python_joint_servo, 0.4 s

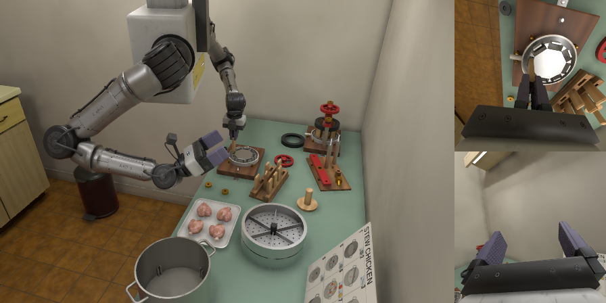R joints -59 10 25 139 -8 44 35, 199 -324 1256, 82 28 49, 28 -96 9, 94. L joints 14 57 -75 132 27 -80 155, 193 228 964, -1 0 -100, 98 -19 -1, 8. Torso joints 666. Base. Camera 308 -1129 1757, -9 84 -54, 99 11 0
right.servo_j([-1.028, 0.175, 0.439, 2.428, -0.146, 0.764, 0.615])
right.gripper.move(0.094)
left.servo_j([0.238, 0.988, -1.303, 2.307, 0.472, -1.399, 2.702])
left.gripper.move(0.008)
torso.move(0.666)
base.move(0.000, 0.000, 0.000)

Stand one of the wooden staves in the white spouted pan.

left.servo_j([0.231, 0.977, -1.305, 2.278, 0.464, -1.380, 2.694])
left.gripper.move(0.000)
